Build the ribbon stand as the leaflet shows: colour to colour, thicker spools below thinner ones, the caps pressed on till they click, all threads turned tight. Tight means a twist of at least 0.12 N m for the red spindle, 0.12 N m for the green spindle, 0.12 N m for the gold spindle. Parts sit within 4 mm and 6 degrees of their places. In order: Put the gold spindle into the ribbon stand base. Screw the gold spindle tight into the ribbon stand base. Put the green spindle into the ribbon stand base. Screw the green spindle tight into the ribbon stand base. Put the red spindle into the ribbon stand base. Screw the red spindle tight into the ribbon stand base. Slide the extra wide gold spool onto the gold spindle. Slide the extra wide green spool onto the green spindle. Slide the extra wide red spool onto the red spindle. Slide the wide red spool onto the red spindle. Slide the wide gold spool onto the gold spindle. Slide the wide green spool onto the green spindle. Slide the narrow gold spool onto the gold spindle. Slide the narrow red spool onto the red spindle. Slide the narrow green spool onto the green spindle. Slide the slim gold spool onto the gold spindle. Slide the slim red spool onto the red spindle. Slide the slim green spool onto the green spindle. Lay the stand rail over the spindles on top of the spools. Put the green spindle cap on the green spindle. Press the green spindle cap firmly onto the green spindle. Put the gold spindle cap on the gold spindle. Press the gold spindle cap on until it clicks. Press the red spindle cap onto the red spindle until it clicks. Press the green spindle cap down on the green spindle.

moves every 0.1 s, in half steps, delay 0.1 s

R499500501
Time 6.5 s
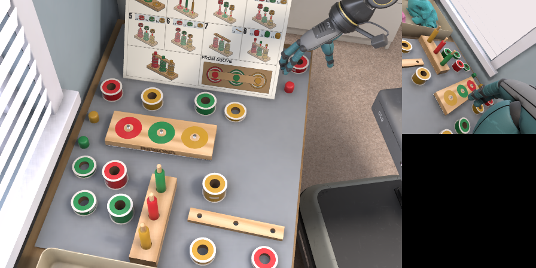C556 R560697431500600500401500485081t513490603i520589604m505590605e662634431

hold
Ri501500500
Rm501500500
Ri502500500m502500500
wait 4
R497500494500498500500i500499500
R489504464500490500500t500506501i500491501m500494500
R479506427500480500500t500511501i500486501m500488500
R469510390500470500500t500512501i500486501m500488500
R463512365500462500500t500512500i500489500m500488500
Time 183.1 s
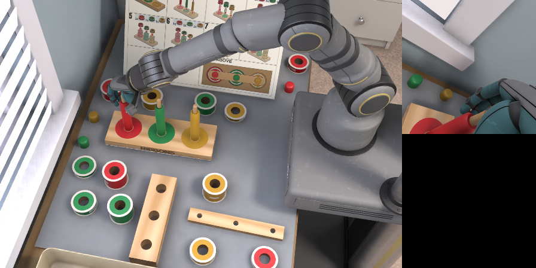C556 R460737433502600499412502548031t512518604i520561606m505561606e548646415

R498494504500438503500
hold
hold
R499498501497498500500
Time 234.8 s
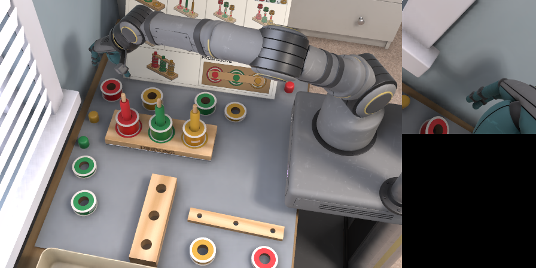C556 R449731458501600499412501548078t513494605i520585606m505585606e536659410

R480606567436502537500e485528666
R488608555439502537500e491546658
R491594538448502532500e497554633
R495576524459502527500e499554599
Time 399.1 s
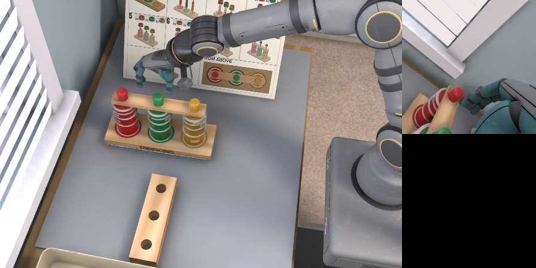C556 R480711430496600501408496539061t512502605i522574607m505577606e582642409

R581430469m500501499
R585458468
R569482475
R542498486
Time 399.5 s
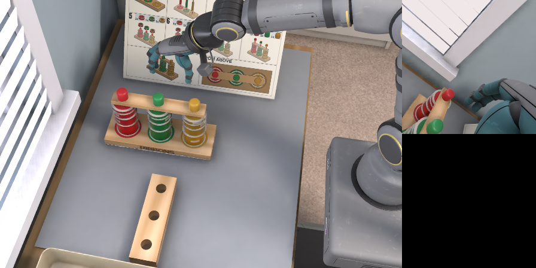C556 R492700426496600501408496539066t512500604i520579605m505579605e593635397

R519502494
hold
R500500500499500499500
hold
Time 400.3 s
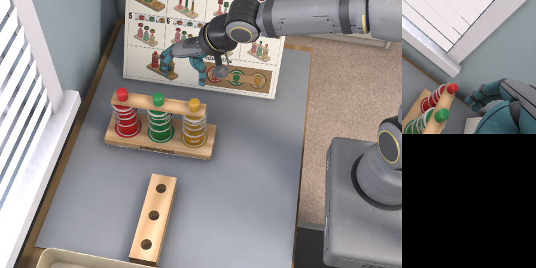C556 R495700425497600500408497539066t512500604i520579605m505579605e595634395

hold
hold
hold
hold
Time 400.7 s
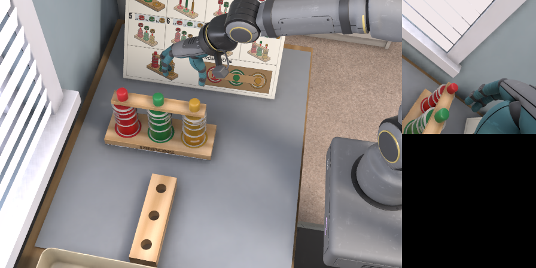C556 R495700425497600500408497539066t512500604i520579605m505579605e595634395

done
